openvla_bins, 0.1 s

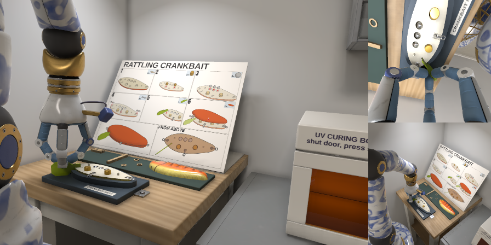R -249 87 562, -9 98 19, -64 9 -76, 8, tips 0 -12 133, 11 7 134, -10 5 133. Camera 229, 4 -98 -18

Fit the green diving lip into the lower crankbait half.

128 126 128 128 128 128 23 128 128 128 128 128 128 127 129 128
